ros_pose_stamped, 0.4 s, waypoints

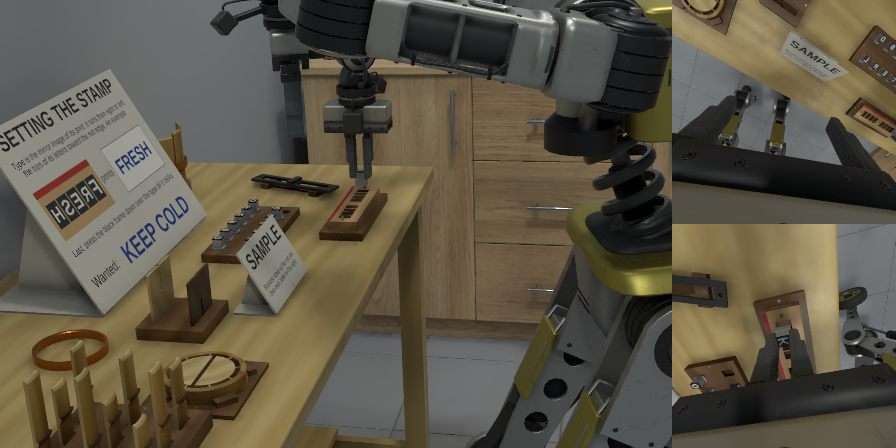R 293 -486 848, 0 0 -100, -96 28 0, 14. L 397 -74 1058, 0 0 -100, 0 -100 0, 110. Base. Camera 385 1370 1427, -2 -94 -34, -100 4 -6
right_pose: {position: {x: 0.2931, y: -0.4856, z: 0.8479}, orientation: {x: -0.599, y: 0.801, z: 0.000, w: 0.001}}
right_gripper: {position: 0.0143}
left_pose: {position: {x: 0.3966, y: -0.0737, z: 1.0580}, orientation: {x: 1.000, y: 0.001, z: 0.000, w: 0.000}}
left_gripper: {position: 0.1100}
base: {forward: 0.0000, left: 0.0000, turn_left: 0.000}

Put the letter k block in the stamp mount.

right_pose: {position: {x: 0.2918, y: -0.4877, z: 0.8408}, orientation: {x: -0.600, y: 0.800, z: 0.000, w: 0.000}}
right_gripper: {position: 0.0086}
left_pose: {position: {x: 0.3969, y: -0.0738, z: 1.0579}, orientation: {x: 1.000, y: 0.001, z: 0.000, w: 0.000}}
base: {forward: -0.0003, left: 0.0000, turn_left: 0.000}
